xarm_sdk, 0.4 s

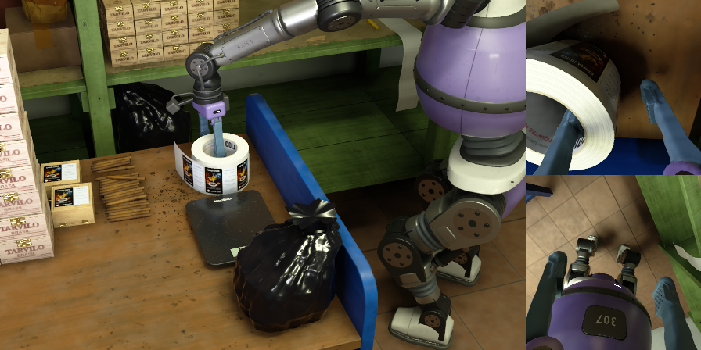R 375 35 297, 0 0 -100, 0 -100 0, 100. L 476 630 55, -10 7 -99, 82 -56 -12, 63. Camera -320 1921 1044, 37 -73 -58, -89 -46 1
right.set_servo_cartesian([375.0, 34.8, 297.3, -180.0, 0.0, 0.0])
right.set_gripper_position(850)
left.set_servo_cartesian([476.0, 629.6, 55.2, -172.9, 0.1, 55.3])
left.set_gripper_position(531)

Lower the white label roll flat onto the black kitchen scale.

right.set_servo_cartesian([375.0, 34.8, 297.4, -180.0, 0.0, 0.0])
left.set_servo_cartesian([476.8, 629.6, 55.0, -172.9, 0.1, 55.3])
left.set_gripper_position(77)
